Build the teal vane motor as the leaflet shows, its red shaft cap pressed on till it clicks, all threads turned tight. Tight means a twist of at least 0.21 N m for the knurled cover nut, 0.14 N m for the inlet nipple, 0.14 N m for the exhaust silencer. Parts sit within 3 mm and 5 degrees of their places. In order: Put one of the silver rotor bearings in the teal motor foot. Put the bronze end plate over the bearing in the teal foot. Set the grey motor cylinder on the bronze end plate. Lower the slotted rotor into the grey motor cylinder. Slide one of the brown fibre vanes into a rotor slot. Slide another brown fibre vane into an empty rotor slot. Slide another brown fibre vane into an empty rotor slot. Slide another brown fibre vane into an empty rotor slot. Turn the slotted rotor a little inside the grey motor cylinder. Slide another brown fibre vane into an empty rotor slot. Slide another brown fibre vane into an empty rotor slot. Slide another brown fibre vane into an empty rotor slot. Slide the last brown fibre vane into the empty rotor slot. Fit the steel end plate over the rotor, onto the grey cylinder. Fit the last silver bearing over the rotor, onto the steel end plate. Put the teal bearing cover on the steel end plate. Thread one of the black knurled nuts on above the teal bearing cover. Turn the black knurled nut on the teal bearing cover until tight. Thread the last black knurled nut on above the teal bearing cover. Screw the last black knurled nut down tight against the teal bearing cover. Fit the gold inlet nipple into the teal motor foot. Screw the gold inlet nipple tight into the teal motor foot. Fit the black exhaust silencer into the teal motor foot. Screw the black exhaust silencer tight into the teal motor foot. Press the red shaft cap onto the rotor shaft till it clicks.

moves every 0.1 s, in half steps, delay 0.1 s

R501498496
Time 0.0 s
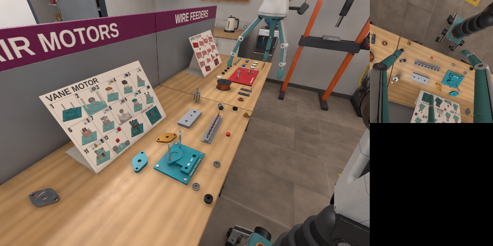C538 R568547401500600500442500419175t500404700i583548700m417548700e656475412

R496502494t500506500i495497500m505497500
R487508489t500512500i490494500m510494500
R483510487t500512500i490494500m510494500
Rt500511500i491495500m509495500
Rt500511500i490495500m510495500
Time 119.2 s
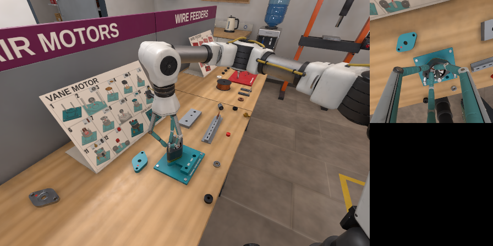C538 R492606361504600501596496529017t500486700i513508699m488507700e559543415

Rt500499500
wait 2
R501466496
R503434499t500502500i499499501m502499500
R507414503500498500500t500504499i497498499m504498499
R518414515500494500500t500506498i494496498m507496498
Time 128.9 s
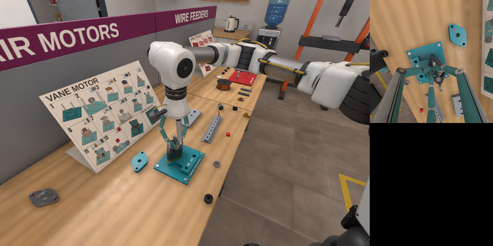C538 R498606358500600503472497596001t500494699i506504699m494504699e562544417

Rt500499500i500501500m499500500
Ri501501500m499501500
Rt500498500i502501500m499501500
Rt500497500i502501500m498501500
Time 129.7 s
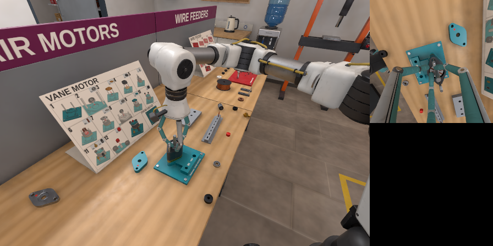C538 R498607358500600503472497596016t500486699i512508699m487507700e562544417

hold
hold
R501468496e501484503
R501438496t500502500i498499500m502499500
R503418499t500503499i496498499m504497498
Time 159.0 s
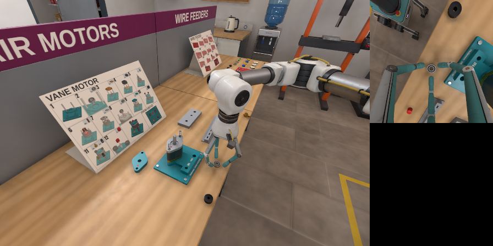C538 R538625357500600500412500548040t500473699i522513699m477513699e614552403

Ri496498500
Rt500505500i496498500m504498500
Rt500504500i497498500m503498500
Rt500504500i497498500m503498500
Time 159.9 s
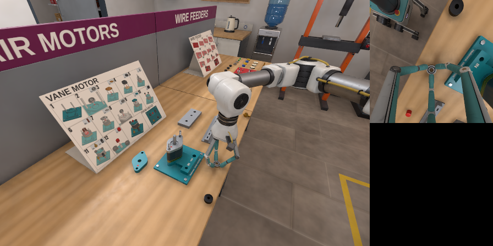C538 R538627357500600500412500548022t500483698i515509699m485509699e614553403

Rm518489493
hold
R501494498
R501470498
R496440499
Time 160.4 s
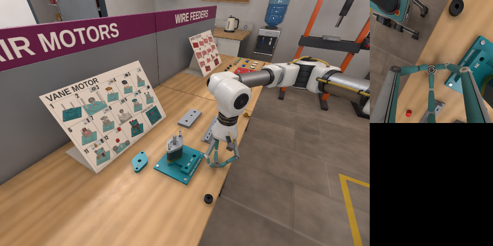C538 R538627358500600500412500548022t500483698i515509699m485509698e614553403

R483406500
R465384502
R438374504
R416376507
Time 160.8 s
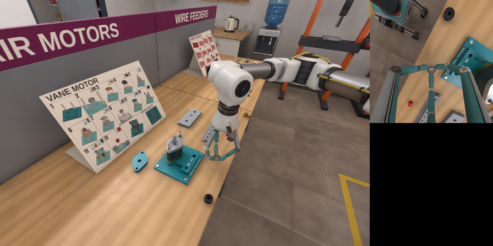C538 R536616358499600500412499548022t500483698i515509699m485509698e612550402

R396388510500498500500e410452468
R382402511e404452461
R373420514
R373438514502498501500
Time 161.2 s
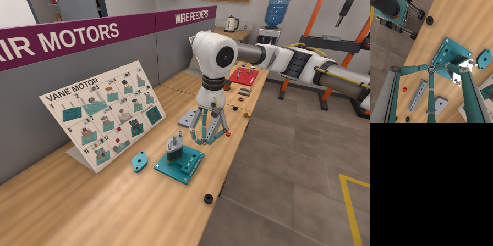C538 R521598360500600500412500548022t500483698i515509699m485509698e599542398

R386460512
R407482509
R438508506
R463524503
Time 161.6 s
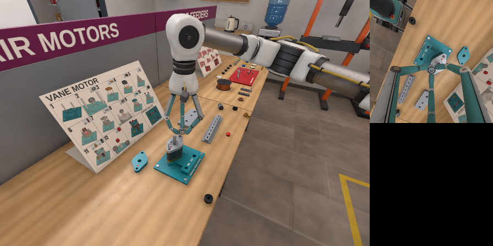C538 R502590362501600500412501547022t500483698i515509699m485509698e584537390

R483524500
hold
hold
hold
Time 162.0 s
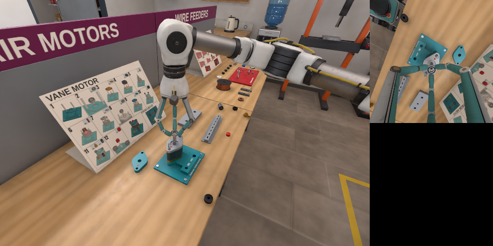C538 R497594363500600500412500547022t500483698i515509699m485509698e581538388

hold
R501504498
R503508499
R503516499
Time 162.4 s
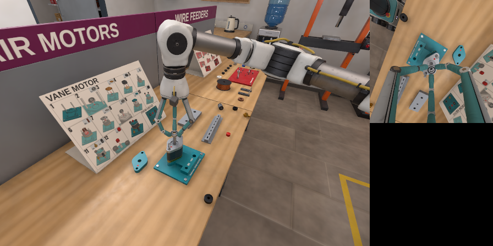C538 R497594363500600501412499547022t500483698i515509699m485509698e581539388

R501520496
R501534496
R501544496
R501546498
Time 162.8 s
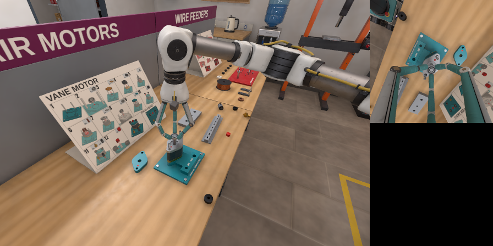C538 R497598363500600501412499547022t500483698i515509699m485509698e581540388

R501538498
hold
hold
hold
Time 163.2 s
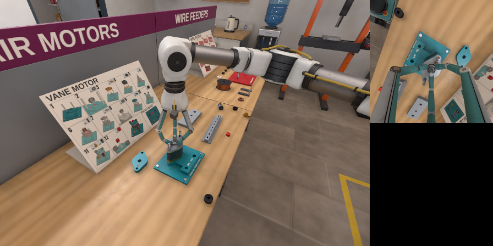C538 R497604363500600501412500547022t500483698i515509699m485509698e582543388

R501500498
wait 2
Rt500507498i490494497m510494497
Rt500501500i500500501m500500501
Rt500499500i501501500m499501500
Rt500499500i501501500m499501500
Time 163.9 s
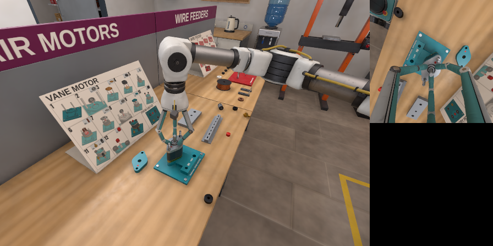C538 R497604363500600501412499547024t500482699i515509699m484509699e582543388

Rt500498500i502501500m498501500
R501500496t500498500i502502500m498501500
Rt500497500i503502500m497502500
Rt500497500i503502500m497502500
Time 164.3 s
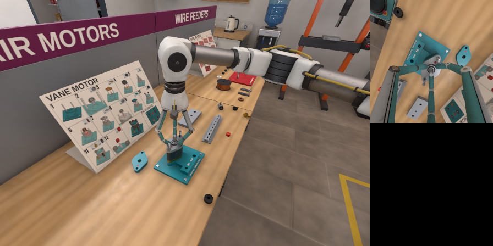C538 R497604363500600501412499547027t500480699i517510698m482510699e582543388

Rt500497500i503502500m497502500
Ri503502500
Rt500498500m498501500
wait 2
Ri499499500m502500500
Rt500505500i494495499m507496499
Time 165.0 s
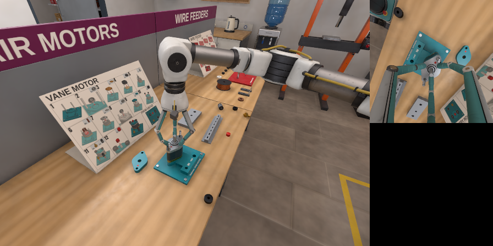C538 R497605363500600501412499547034t500477698i520513698m479512698e582544388

Rt500509498i488492497m513493497
Rt500509498
R501492498t500493502i507504502m494504502
R501484498t500491503i509505503m492505503
